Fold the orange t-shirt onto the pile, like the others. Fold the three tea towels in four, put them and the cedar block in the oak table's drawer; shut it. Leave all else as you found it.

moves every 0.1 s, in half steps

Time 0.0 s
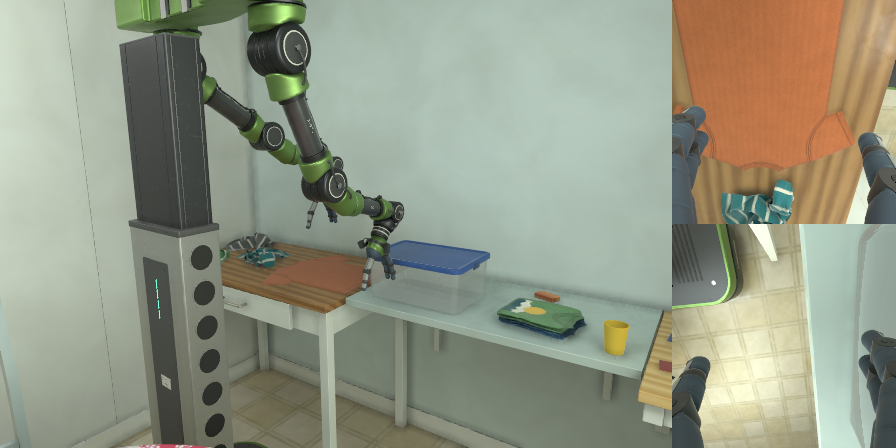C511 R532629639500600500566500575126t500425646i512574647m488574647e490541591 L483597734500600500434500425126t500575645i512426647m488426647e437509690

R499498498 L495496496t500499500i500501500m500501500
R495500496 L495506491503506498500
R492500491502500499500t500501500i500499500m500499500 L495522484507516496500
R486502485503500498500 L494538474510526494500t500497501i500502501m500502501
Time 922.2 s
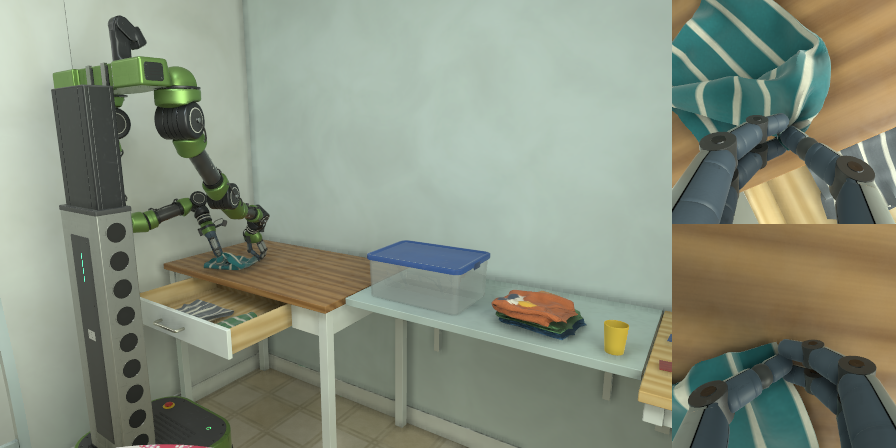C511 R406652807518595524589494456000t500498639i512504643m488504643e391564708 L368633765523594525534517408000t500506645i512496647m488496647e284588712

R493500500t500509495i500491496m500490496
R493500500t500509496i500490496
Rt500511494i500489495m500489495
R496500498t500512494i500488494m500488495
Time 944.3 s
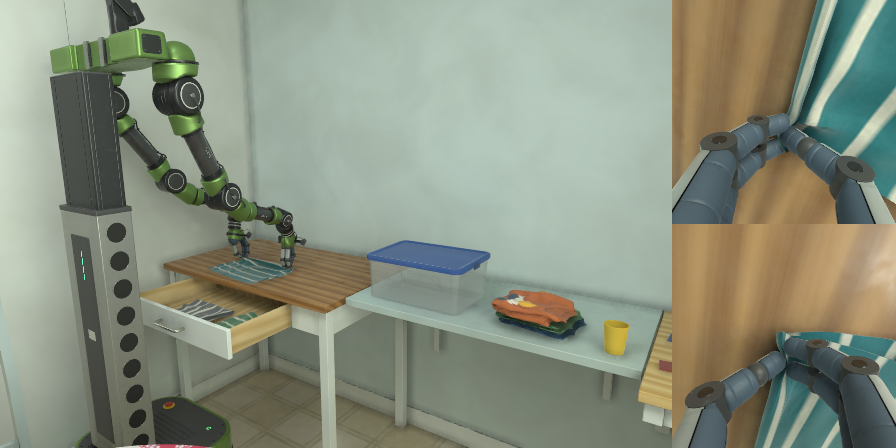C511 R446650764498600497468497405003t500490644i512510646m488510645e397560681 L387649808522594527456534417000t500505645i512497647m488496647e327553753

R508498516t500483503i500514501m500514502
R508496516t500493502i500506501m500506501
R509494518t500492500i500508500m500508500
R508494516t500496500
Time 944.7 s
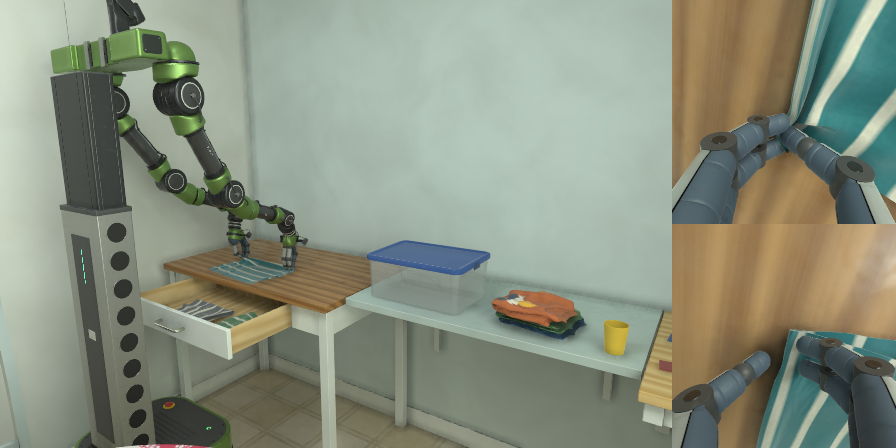C511 R447650767498600497469496405025t500478646i512520647m488520647e399559684 L387649808521594527456534417000t500505645i512497647m488496647e327553753

R505488513
R503484505
R499482498
R497480495
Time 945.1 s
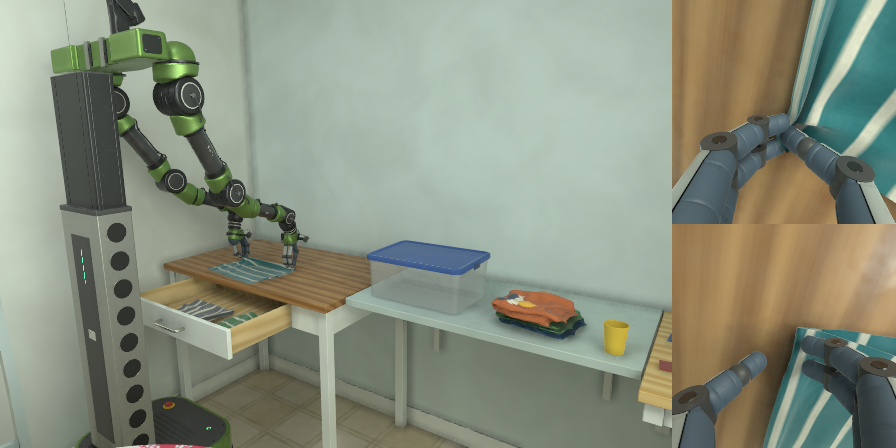C511 R448648768498600497469497405030t500476646i512523646m488523647e400558686 L387649808521594527456534417000t500505645i512497647m488496647e327553753

R492482491
R487482487
R482484478
R476488472
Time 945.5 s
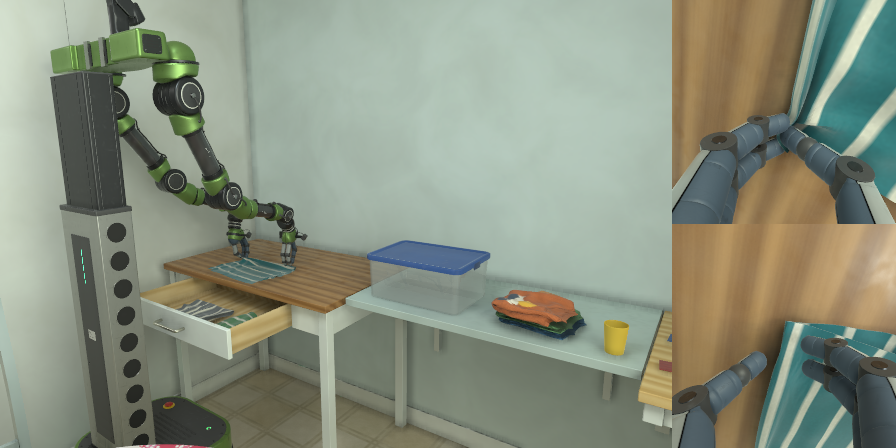C511 R446646766498600497469497405030t500476646i512523646m488523647e398560682 L387649808521594527456534417000t500505645i512497647m488496647e327553753

R481490476
hold
hold
hold
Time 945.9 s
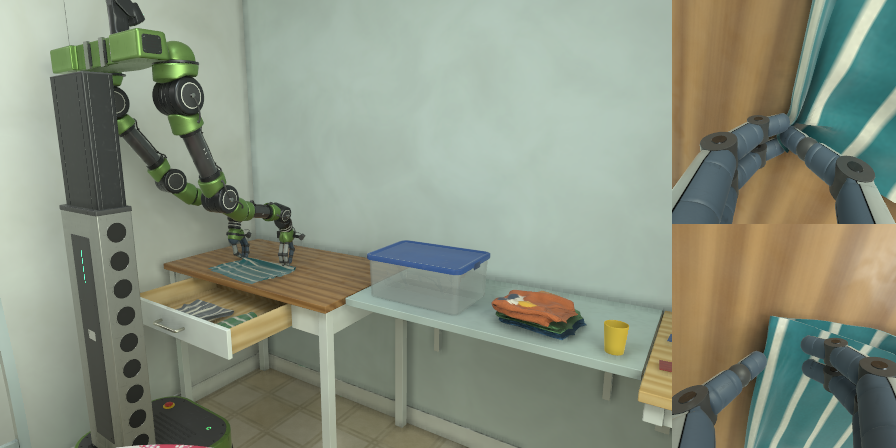C511 R444645763498600497469497405030t500476646i512523646m488523647e395562678 L387649808521594527456534417000t500505645i512497647m488496647e327553753

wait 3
R497498499
hold
hold
R501506497t500501500i500499500m500499500
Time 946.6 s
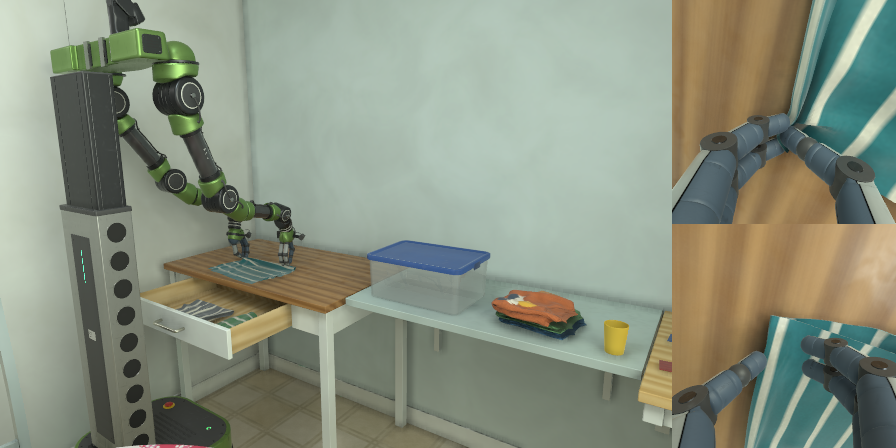C511 R444645763498600497469497405030t500476646i512523646m488523647e395562678 L387649808521594527456534417000t500505645i512497647m488496647e327553753

R502512496i500501500
R503518493t500506498i500496499m500496499
R503518493502500499500t500502500i500497500m500498500
R501518495501500497500t500507498i500495499m500494499
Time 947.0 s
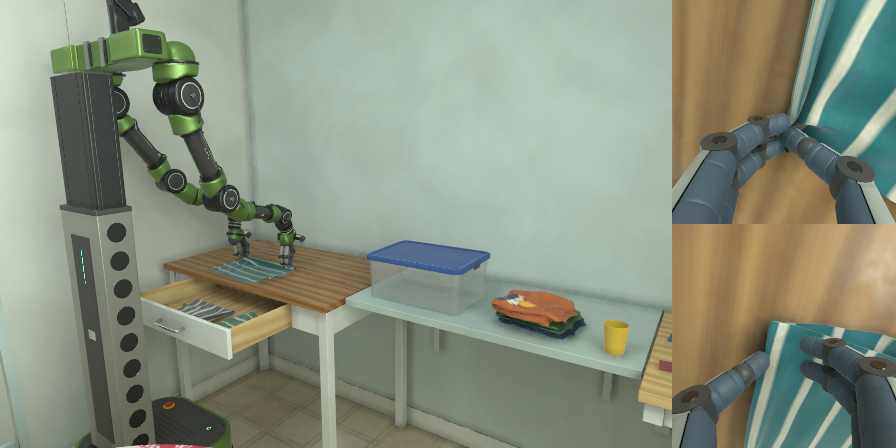C511 R445647763498600497469497405024t500480645i512521646m488520646e396562679 L387649808521594527456534417000t500505645i512497647m488496647e327553753

R500516496t500499501i500499501m500500501
R499514498
R499512498
R499510498m500501500
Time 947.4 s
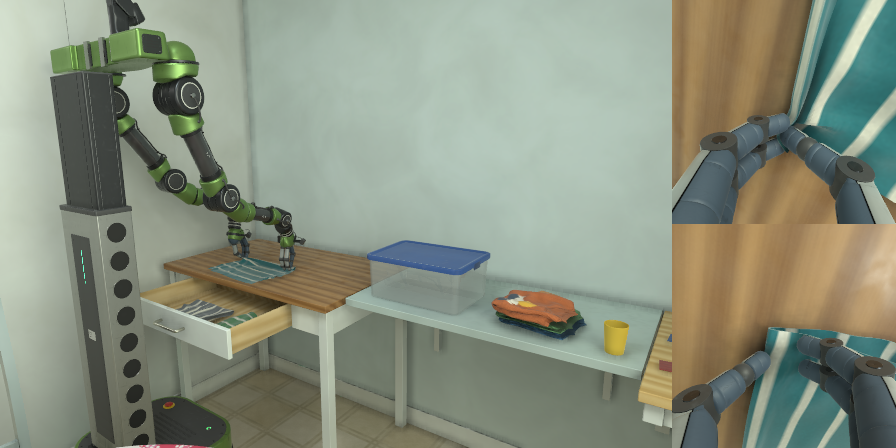C511 R445650763499600497468497405023t500479646i512520647m488520647e396561680 L387649808521594527456534417000t500505645i512497647m488496647e327553753

R499508498
R499506498
R499506498
hold
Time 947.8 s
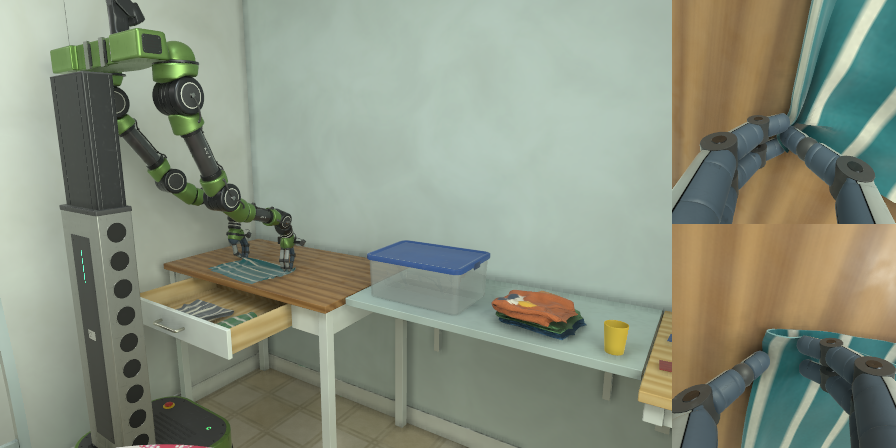C511 R445651763499600497468497405024t500479646i512520647m488520647e396561680 L387649808522594527456534417000t500505645i512497647m488496647e327553753

R499506498
Ri500501500
hold
Rt500505498i500497499m500496499
Rt500513495i500490497m500490497
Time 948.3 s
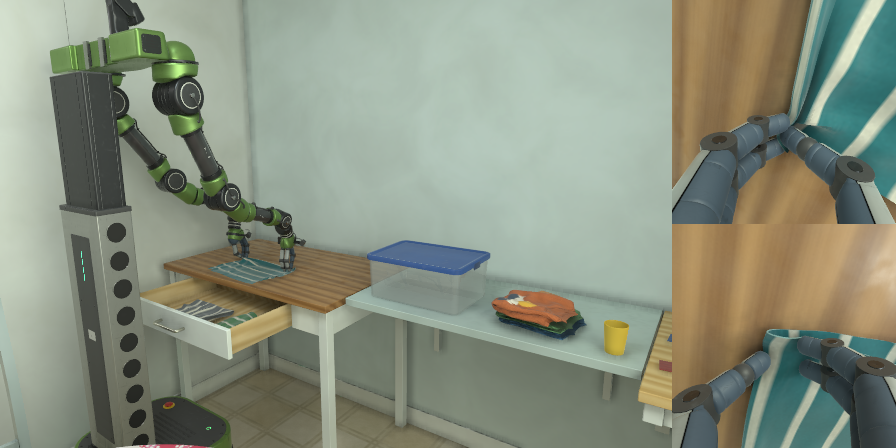C511 R445651763499600497468497405021t500481645i512519646m488520646e397561681 L387649808522594527456534417000t500505645i512497647m488496647e327552753

Rt500522491i500483495m500483494
Rt500522489i500482493m500481492
Rt500513494i500488496m500488496
Rt500504499i500495499m500494498
